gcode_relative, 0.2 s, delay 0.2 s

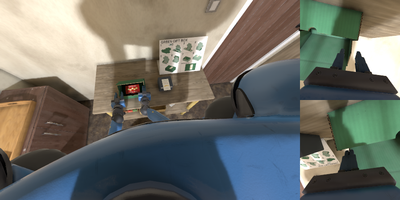R 506 -82 901, 95 -17 -25, 19 98 5, 2. L 492 123 920, 95 -12 -27, 12 99 0, 35. Base. Head -16 67. Camera 84 -16 1635, 38 -11 -92, -28 -96 0

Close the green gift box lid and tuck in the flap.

T1 G91 G1 X0.0 Y0.0 Z0.0 A0.0 B0.0 C0.0 S0.0
T2 G91 G1 X-4.8 Y2.6 Z11.4 A3.4 B1.4 C-2.5 S54.2
